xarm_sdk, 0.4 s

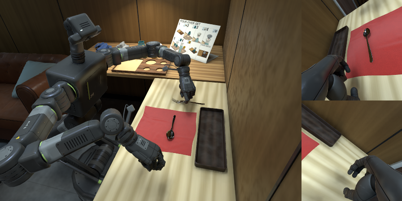R 520 -345 122, 0 0 -100, 100 0 0, 34, tips 15 23 124, 24 71 125, 6 71 125, -10 40 66, -21 39 60. L 566 138 61, -1 0 -100, -45 89 0, 25, tips 16 -19 107, 16 -75 107, 6 -43 74, -10 -40 66, -21 -39 60. Base. Camera 678 -723 696, -27 76 -59, 95 29 -7
right.set_servo_cartesian([520.2, -344.7, 122.2, -179.8, -0.1, 90.0])
right.set_gripper_position(298)
right.move_thumb(15.0, 22.7, 124.1)
right.move_index(23.7, 71.3, 125.4)
right.move_middle(5.9, 71.4, 125.1)
right.move_ring(-9.8, 40.2, 65.8)
right.move_little(-21.4, 39.4, 59.9)
left.set_servo_cartesian([566.3, 137.5, 60.7, -180.0, -0.4, -153.4])
left.set_gripper_position(219)
left.move_thumb(15.9, -19.2, 106.8)
left.move_index(16.4, -74.7, 107.4)
left.move_middle(6.4, -43.3, 74.3)
left.move_ring(-9.9, -40.1, 66.0)
left.move_little(-21.1, -38.9, 59.5)
base.move(0.0, 0.0, 0.0)

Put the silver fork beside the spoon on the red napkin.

right.set_servo_cartesian([520.2, -344.5, 122.2, -179.8, -0.1, 90.0])
right.set_gripper_position(299)
right.move_thumb(15.2, 22.5, 124.1)
right.move_index(23.8, 71.5, 125.5)
right.move_middle(5.9, 71.6, 125.2)
right.move_ring(-9.3, 40.2, 65.9)
right.move_little(-21.1, 39.3, 60.3)
left.set_servo_cartesian([573.8, 187.1, 47.9, -179.8, -0.1, -171.6])
left.set_gripper_position(221)
left.move_thumb(15.9, -19.3, 106.8)
left.move_index(16.4, -74.8, 107.4)
left.move_middle(6.4, -43.3, 74.4)
left.move_ring(-9.9, -40.0, 65.8)
left.move_little(-20.8, -38.8, 59.6)
